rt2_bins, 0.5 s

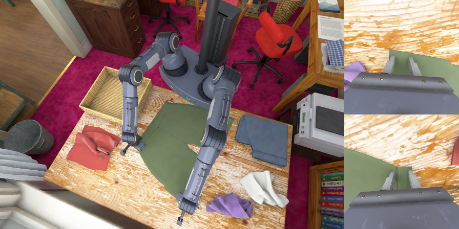R 589 -10 775, 0 0 -100, 17 -99 1, 38. L 635 417 775, 0 0 -100, 17 -99 0, 38. Base. Camera 617 353 1837, -29 -30 -91, -65 76 -4

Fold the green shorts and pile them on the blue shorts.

0 128 131 128 128 128 128 190 128 125 129 128 128 128 199 128 128 128
